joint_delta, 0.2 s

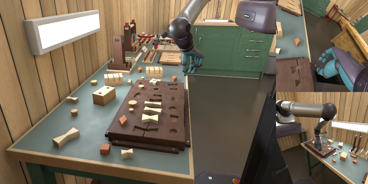R joints 65 95 52 120 72 -97 12, 285 -140 114, 0 0 -100, -64 -77 0, 27, tips 15 26 124, 23 68 125, 7 68 125, -10 40 66, -21 39 60. Torso joints 957. Base. Camera 364 755 429, 16 -89 -43, -98 -17 -1

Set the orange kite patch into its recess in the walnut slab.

R499500500499500499501501t500499500i500499500m500500500r500500500l500500500 B495499489
